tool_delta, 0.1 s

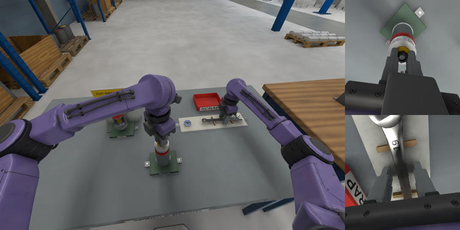R 284 567 521, 0 100 0, 12 0 -99, 40. L -40 411 275, 0 100 0, -66 0 75, 18. Base. Head -7 46. Camera 587, 0 72 70, 100 0 0

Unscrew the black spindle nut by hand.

R500500499 L500500499500500431482 B500500500
